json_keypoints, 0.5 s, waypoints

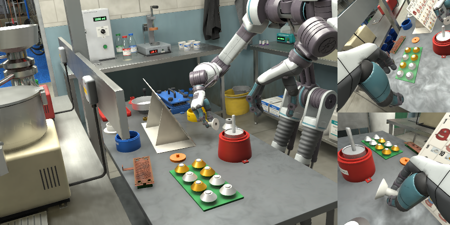R 506 -47 80, -20 38 -90, 87 50 2, 6, tips 23 40 153, 24 76 155, 9 56 79. L 603 555 341, 0 1 -100, -64 77 1, 69, tips 21 -13 153, 34 -103 154, 9 -103 154. Base. Camera 1266 1349 716, -35 -88 -34, -91 40 -9
{"right": {"points": [530.3, -92.7, 188.5, 495.1, -53.1, 80.1, 517.4, -40.2, 80.6], "thumb": [22.6, 39.6, 153.2], "index": [23.5, 75.9, 155.4], "middle": [8.7, 55.6, 78.5]}, "left": {"points": [603.6, 554.6, 460.6, 574.9, 589.7, 340.9, 631.7, 520.8, 340.4], "thumb": [21.1, -13.2, 153.0], "index": [33.6, -102.6, 154.3], "middle": [8.9, -103.4, 154.2]}, "base": [0.0, 0.0, 0.000]}

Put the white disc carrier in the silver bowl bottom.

{"right": {"points": [497.0, -48.5, 202.2, 491.6, -38.0, 82.4, 507.9, -26.6, 84.3], "thumb": [24.6, 57.7, 148.2], "index": [26.6, 57.8, 149.3], "middle": [8.7, 55.7, 78.5]}, "left": {"points": [603.4, 554.6, 460.5, 574.7, 589.7, 340.8, 631.5, 520.7, 340.3], "thumb": [21.2, -12.9, 153.0], "index": [33.6, -102.0, 154.3], "middle": [8.9, -103.6, 154.2]}, "base": [-0.5, -0.4, 0.000]}
